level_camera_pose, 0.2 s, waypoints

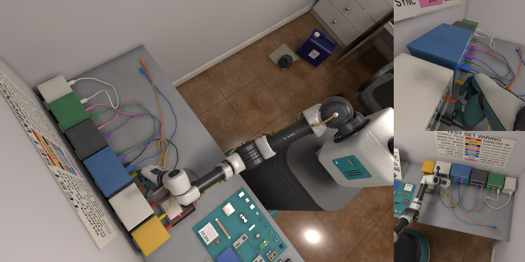R -25 1061 92, -25 89 -37, -59 17 79, 6, tips 17 32 106, 18 62 108, 6 44 73, -10 40 65, -21 39 57. Base. Camera 1118, 18 94 30, 98 -18 0
R494765273475589463441517579006t500500500i500500500m500500500r500500500l500500500 B500500500

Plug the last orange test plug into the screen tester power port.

R496755281468591472443505582006i500499500r500500501l500500501
